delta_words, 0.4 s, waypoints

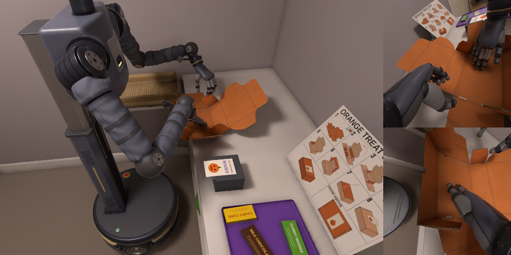R -36 781 813, -10 96 -27, 39 29 88, 29, tips 55 104 75, 26 143 97, 4 153 102, -18 145 97, -39 123 85. L 39 691 1046, -5 98 -17, -75 8 66, 50, tips 15 -14 124, 21 -79 126, 4 -79 125, -12 -80 121, -28 -82 110. Base. Camera 1602, -2 67 74, 100 3 0

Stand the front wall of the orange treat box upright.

R left 3 down 8 near 6 tipnear 3 tipleft 2 close 15t500500500m501488512r500500500 L right 26 down 9 away 24 tipnear 6 cw 10 tipleft 1 open 1t500500500i500500500m500500499r500500500 B500500500
